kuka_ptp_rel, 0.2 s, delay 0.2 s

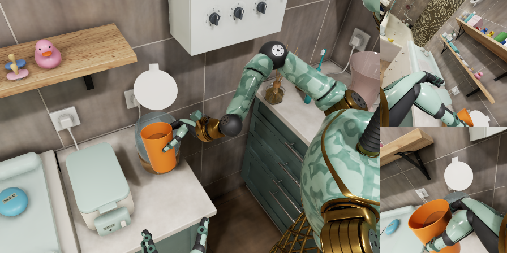R joints 119 13 57 106 51 69 17, 513 -20 251, 69 54 -49, 48 -84 -25, 70, tips 12 0 105, 17 84 106, 3 80 105. L joints 138 113 78 120 117 51 -100, 362 282 402, 41 -91 -3, -88 -40 26, 81, tips 13 10 103, 18 -89 104, 3 -89 105. Torso joints 771. Camera 264 493 872, 23 -67 -71, -95 -32 0

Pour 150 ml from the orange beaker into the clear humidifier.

R: PTP_REL {A1 0.11, A2 0.23, A3 0.07, A4 -0.05, A5 0.28, A6 -0.26, A7 -0.30}
R: GRIP(54.6)
L: PTP_REL {A1 -0.01, A2 0.02, A3 0.05, A4 0.07, A5 -0.03, A6 0.00, A7 0.07}
